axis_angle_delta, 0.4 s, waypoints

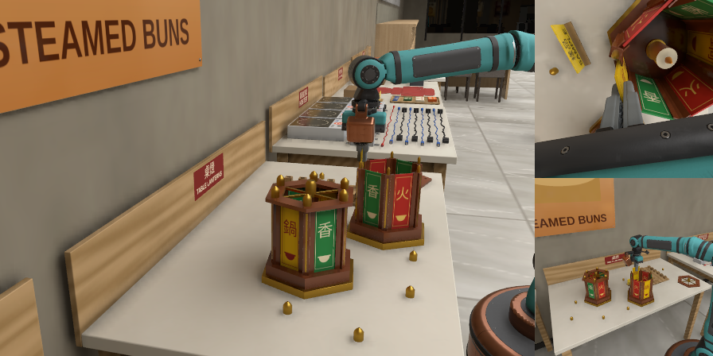R 633 216 215, 0 0 -100, -100 -7 0, 2. Camera 417 1602 580, 32 -90 -29, -94 -33 0

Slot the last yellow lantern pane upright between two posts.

position: 0.0 0.0 -4.2; rotation: 0.66 -0.75 0.05 0.2; gripper: 0.0
